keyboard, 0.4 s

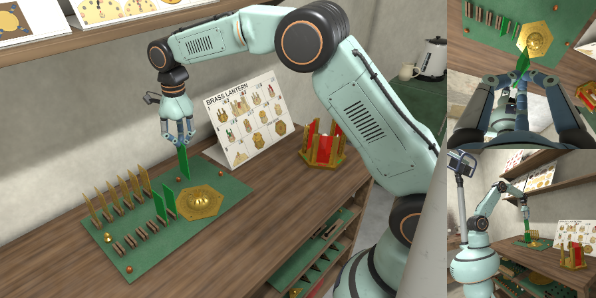R -143 475 728, -1 100 1, 82 1 57, 0, tips 0 -8 146, 6 4 145, -5 4 146. Base. Camera 1587, -3 57 82, 100 5 0

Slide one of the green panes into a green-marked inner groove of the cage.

> d79 w52 e4 z18
